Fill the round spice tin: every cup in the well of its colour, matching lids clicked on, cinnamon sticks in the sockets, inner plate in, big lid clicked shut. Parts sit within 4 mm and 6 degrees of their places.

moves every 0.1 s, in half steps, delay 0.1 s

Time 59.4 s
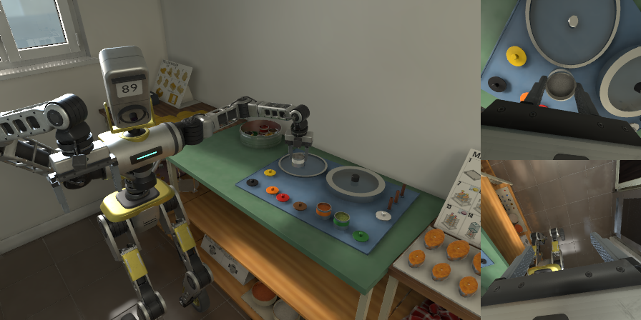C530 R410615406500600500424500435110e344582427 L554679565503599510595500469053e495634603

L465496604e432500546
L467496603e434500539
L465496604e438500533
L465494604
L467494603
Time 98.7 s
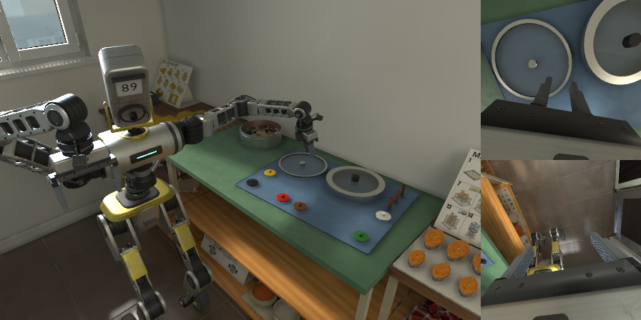C530 R410615406500600500424500435110e344581426 L570679569523597508532500405034e496633602

L561506407501526491500
L559506408501526491500
L561506407501526491500
L561506407501526491500
L561506407501526491500
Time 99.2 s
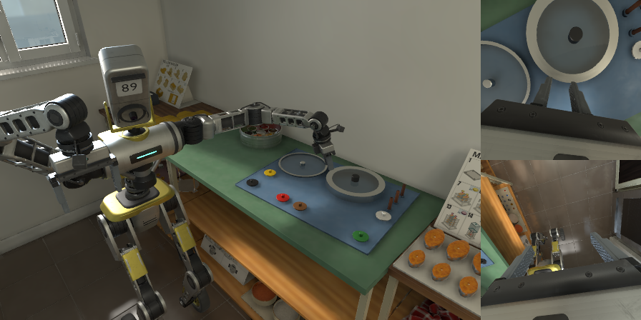C530 R410615406500600500424500435110e344581426 L587681544531595503508500400034e511636583

L558508411499524492500
L551512420499522492500
L539518442500516494500
L525522466500510496500
L512518486
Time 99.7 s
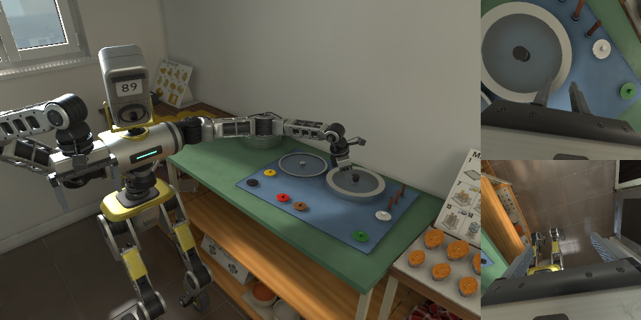C530 R410615406500600500424500435110e344581426 L601684522536593495487500401034e519638561

L503512497499502498500
hold
hold
hold
B504500500
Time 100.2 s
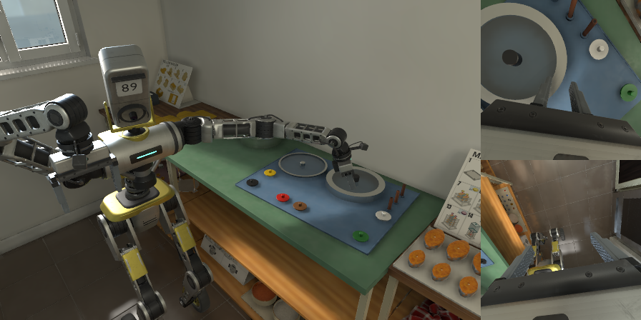C530 R410615406500600500424500435110e344581426 L602687520537593494485500401034e519639559

B516500501
B531500501
B545500501
B553500502
B556500502
